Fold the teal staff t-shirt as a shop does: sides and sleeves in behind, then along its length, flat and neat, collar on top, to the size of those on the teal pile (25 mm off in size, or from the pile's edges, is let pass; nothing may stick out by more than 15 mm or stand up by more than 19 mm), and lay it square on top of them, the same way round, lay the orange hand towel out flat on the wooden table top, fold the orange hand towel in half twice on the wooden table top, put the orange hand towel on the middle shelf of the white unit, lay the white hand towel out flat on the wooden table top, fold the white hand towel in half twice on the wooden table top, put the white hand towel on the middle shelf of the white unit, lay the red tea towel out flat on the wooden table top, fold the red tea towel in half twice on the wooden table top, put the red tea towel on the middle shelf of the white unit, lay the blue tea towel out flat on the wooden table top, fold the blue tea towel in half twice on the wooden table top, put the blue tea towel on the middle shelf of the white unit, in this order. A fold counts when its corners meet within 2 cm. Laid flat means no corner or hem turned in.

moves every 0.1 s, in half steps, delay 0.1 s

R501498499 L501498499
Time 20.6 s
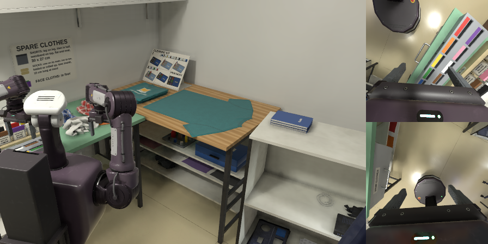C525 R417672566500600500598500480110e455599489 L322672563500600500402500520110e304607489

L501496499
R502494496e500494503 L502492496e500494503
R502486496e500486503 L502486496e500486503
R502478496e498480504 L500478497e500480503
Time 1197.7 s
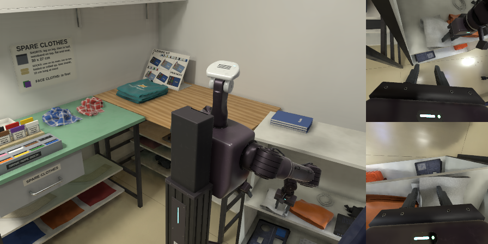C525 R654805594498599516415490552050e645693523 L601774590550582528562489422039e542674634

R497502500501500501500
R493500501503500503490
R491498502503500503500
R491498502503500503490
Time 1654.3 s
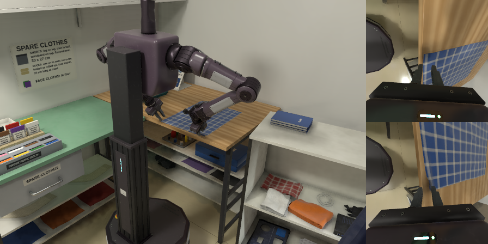C525 R536703646512587548556454569028e580608564 L478703693545587521556454569023e387609719

R503448503482500516500 L501450504482500516500
R504450502482500513500e515468516 L500450506485500513500e514470519
R507454502485502510500e515476526 L501454507487500512500
R506468500490502506500 L500468506491500511500
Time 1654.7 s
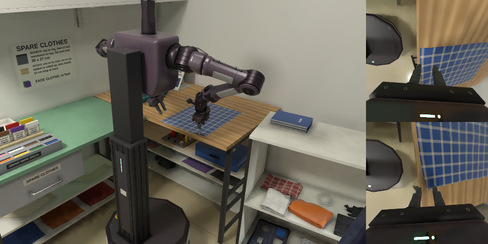C525 R537694647505592539560466572028e582601565 L479694694538592512560466573029e388602722

R501486499494500502500 L499486501
L499496499499500501500
hold
hold
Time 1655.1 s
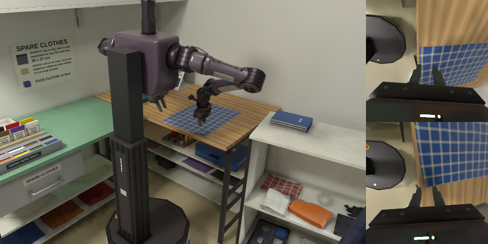C525 R537692647504593537560468573028e583600566 L478692695535593510560469573029e389601723

R494506508494500500500
R488514516487502498494
R481520527479502495500
R478524536475504493489
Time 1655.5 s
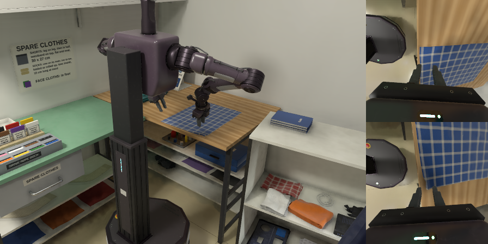C525 R535695650505596528560474575028e584605581 L479692695535593510561469573029e390601723

R477524537474504491500
R478524530472504490483e471520646
R480524523471504491500e465502635
R485524519471504491497e459494619
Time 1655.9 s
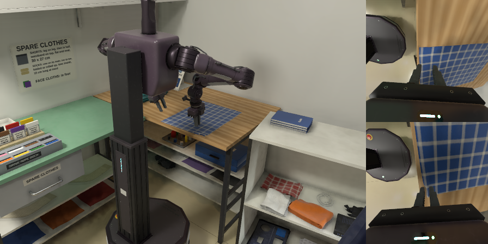C525 R530702658513599505562488578007e579610612 L478692695535593510560469573029e390601723

R488524516474504491500e456490604
R492522512474504491500e455488588
R497520505479504495500e461494561
R499520501486502496500e471498539
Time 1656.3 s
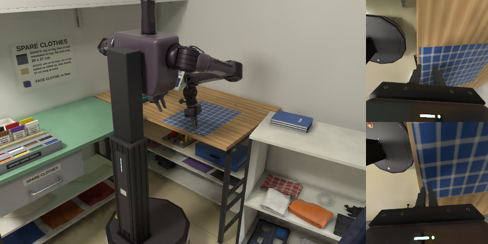C525 R528706661518598488564498577007e570608630 L478692695535593510560469573029e390601723

R499522496493500498500e482500524
R502520496499500499503e491498514
R502518496500500500503e494498508
R503516497500500500503e495496507
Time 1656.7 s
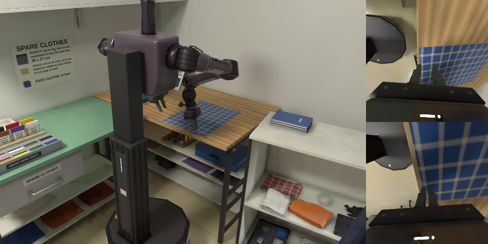C525 R528711660519597484564500577010e567608634 L478692695535593510560469573029e390601723

R503514495500500500503e497496505
R503510495501500501497e500490506
hold
R500500497
